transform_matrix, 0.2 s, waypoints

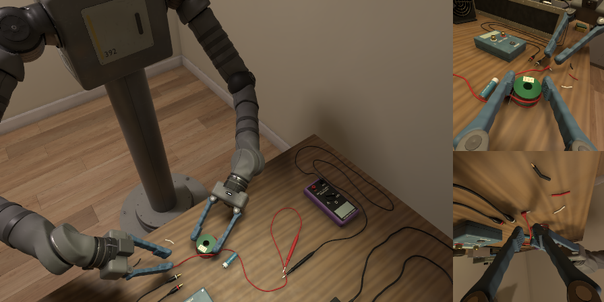R 595 -229 50, 31 64 -70, -90 44 1, 18. L 618 -116 38, 32 -88 -34, -94 -34 0, 52. Camera 924 -290 798, -51 42 -75, 64 77 -1
right matrix: -0.311 -0.899 0.307 0.595 -0.632 0.437 0.640 -0.229 -0.709 0.005 -0.705 0.050; gripper: 0.018
left matrix: 0.115 -0.940 0.321 0.618 -0.323 -0.341 -0.883 -0.116 0.939 -0.002 -0.343 0.038; gripper: 0.052

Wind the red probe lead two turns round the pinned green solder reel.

right matrix: -0.313 -0.899 0.307 0.597 -0.632 0.438 0.639 -0.227 -0.709 0.006 -0.705 0.044
left gripper: 0.051
